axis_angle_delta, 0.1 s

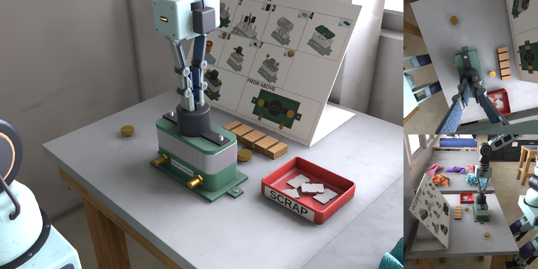R 409 4 165, 0 1 -100, 100 1 0, 11. Camera -55 -538 513, 57 64 -51, 73 -68 -5

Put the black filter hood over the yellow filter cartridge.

position: 0.0 -0.2 -0.3; rotation: -0.24 0.85 0.47 0.5; gripper: 0.0
